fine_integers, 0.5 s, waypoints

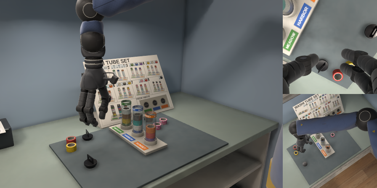R 842 72 116, -1 0 -100, -60 80 1, 41, tips 0 -33 176, 15 31 178, -15 31 178. Base. Camera 80 304 442, 84 -45 -29, -47 -88 1
84226,7234,11627,9841,-29758,-68,4085,0,-3251,17635,1517,3064,17764,-1517,3104,17804,0,0,0

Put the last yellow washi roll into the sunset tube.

84926,16263,5439,9883,-29833,-64,4091,0,-3196,17628,1517,2991,17753,-1517,2948,17803,-1,7,1
